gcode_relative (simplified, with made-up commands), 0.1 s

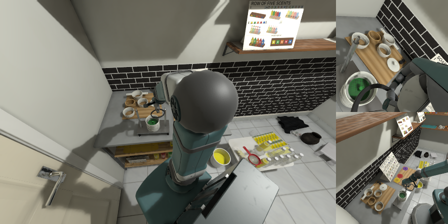R 427 -136 1051, -9 3 -100, 92 -37 -10, 0, tips 18 38 106, 19 52 108, 6 45 63. Base. Head -39 49. Camera 0 123 1598, 51 -42 -75, -63 -77 0

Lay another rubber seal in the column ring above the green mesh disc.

G91 G1 X16.3 Y0.7 Z-15.2 A-0.4 B-0.8 C1.0 S0.6
